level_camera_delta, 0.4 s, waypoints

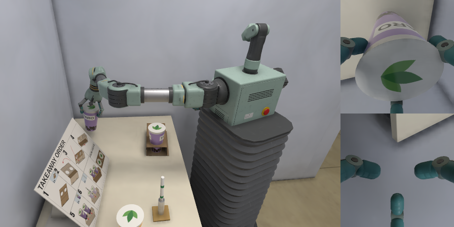R 165 732 1321, -57 76 31, -65 -64 40, 45, tips 0 -30 132, 26 15 133, -27 15 133. L -405 694 1127, -28 95 10, -80 -17 -58, 81, tips 0 51 147, 40 -24 147, -41 -25 147. Base. Camera 1677, 3 52 85, 100 -5 0

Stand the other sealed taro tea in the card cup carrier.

R501500500500500500501t500499499i500500500m501500500 L644467509499487494485t500491500i477508495m522511494 B500500500
